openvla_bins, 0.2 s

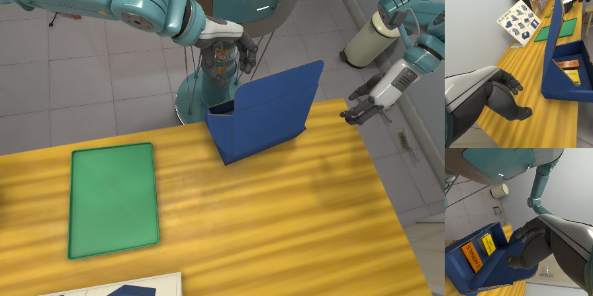R 22 -158 468, 27 58 77, 79 -59 16, 46, tips 15 17 124, 21 77 125, 4 77 125. L 320 -106 553, -27 21 94, 46 -83 31, 44, tips 15 -17 125, 21 -76 125, 4 -77 125. Base. Camera 1449, 12 -32 -94

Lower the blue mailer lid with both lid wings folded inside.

120 147 129 111 130 127 122 128 128 128 128 128 128 128 128 128 130 109 124 96 154 152 121 128 128 128 128 128 128 128 128 128 128 128 128
